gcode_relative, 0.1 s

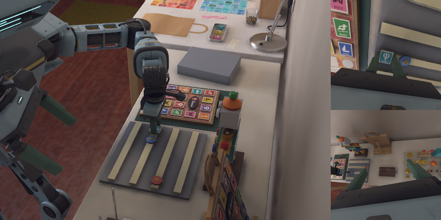R 610 -209 452, 54 36 -76, 50 -87 -5, 110. L 456 317 33, -1 1 -100, 29 -96 -1, 33. Base. Camera 1055 -569 951, -42 66 -62, 85 53 -1

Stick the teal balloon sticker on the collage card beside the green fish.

T2 G91 G1 X-0.8 Y0.5 Z5.0 A0.0 B0.0 C0.0 S27.3
